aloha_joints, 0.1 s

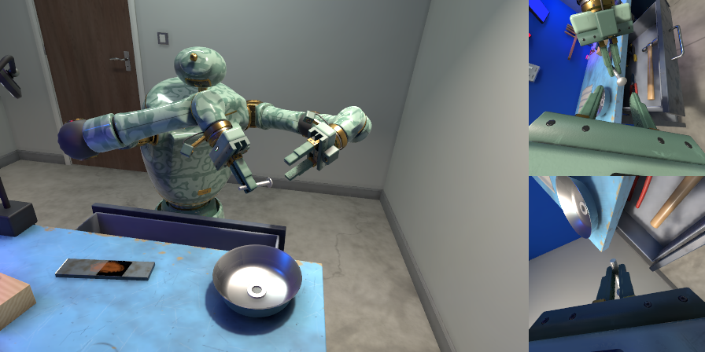R joints 127 40 -82 104 95 -92 3, 685 -149 995, 72 13 -68, -69 4 -72, 9. L joints 115 9 -67 42 -73 87 -158, 703 -44 1022, -5 -92 -39, -29 38 -88, 47. Torso joints 113. Camera 1178 -502 1313, -70 56 -43, 60 80 5
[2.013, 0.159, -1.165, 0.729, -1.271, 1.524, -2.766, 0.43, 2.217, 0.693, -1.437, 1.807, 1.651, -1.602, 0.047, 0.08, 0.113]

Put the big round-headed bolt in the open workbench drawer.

[2.017, 0.158, -1.167, 0.721, -1.271, 1.532, -2.773, 0.43, 2.264, 0.658, -1.480, 1.741, 1.827, -1.712, 0.146, 0.00, 0.113]
